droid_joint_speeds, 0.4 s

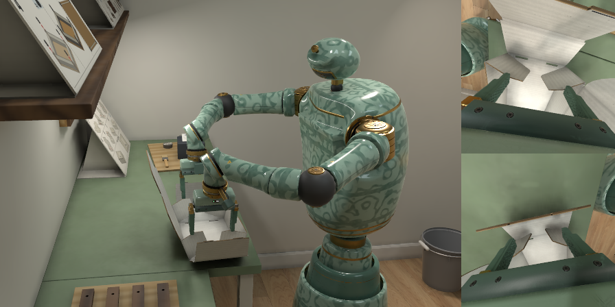R joints 95 29 -92 93 116 -90 0, 525 -89 79, 0 18 -98, -100 1 0, 91. L joints 92 40 -86 94 118 -99 -7, 537 174 89, 1 -14 -99, 100 -2 1, 107. Torso joints 263. Base. Camera 818 1412 766, -24 -91 -33, -97 25 2

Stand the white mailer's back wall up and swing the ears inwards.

[-0.03, -0.26, -0.02, -0.16, -0.06, 0.04, 0.09, 0.18, 0.00, 0.01, 0.01, 0.00, 0.00, 0.01, -0.01, 0.02, 0.000, 0.000, 0.000, 0.000]
